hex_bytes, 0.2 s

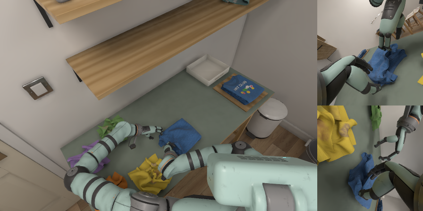R 27 879 393, 53 79 31, -51 0 86, 41, tips 13 12 104, 18 66 105, 3 66 105. L -71 875 484, 32 94 10, -89 34 -30, 40, tips 13 -13 104, 18 -66 105, 4 -66 105. Base. Camera 1720, -5 78 62, 100 7 0

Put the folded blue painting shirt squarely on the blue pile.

7F47F87E883289486C7E48008008008008008008008008007F57EF7E97B87F282380F800800800800800800800800800800800800
